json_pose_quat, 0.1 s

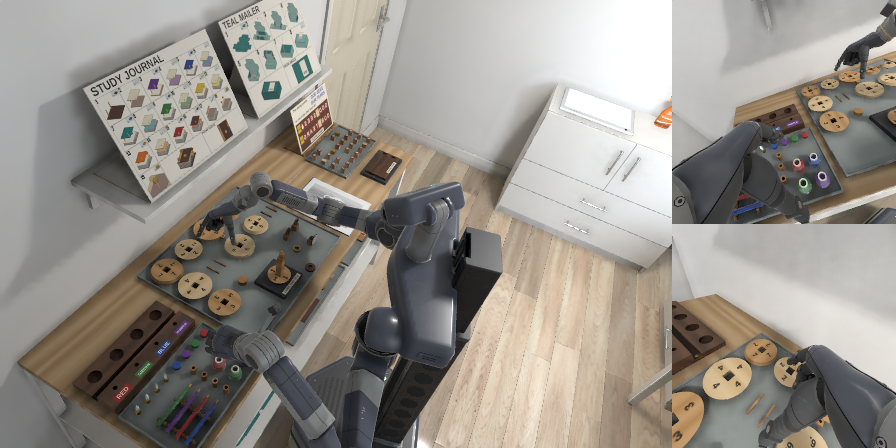R 638 -132 125, -1 41 -91, 100 5 1, 72, tips 15 -12 123, 15 106 123, 6 44 74, -10 40 66, -22 39 60. L 423 259 208, -6 -34 -94, -98 17 0, 96, tips 15 12 123, 21 -106 124, 4 -106 125, -13 -107 122, -28 -104 102. Base. Camera 206 867 1321, 4 -71 -70, -97 -21 15
{"right": {"position": [0.638, -0.132, 0.125], "rotation": [0.150, -0.674, -0.708, -0.148], "gripper": 0.072, "thumb": [0.015, -0.012, 0.123], "index": [0.015, 0.106, 0.123], "middle": [0.006, 0.044, 0.074], "ring": [-0.010, 0.040, 0.066], "little": [-0.022, 0.039, 0.060]}, "left": {"position": [0.423, 0.259, 0.208], "rotation": [0.134, 0.633, -0.755, 0.111], "gripper": 0.096, "thumb": [0.015, 0.012, 0.123], "index": [0.021, -0.106, 0.124], "middle": [0.004, -0.106, 0.125], "ring": [-0.013, -0.107, 0.122], "little": [-0.028, -0.104, 0.102]}, "base": [0.000, 0.000, 0.000]}

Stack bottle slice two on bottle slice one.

{"right": {"position": [0.686, -0.136, 0.096], "rotation": [0.144, -0.683, -0.700, -0.150], "thumb": [0.015, -0.012, 0.122], "little": [-0.021, 0.039, 0.059]}}
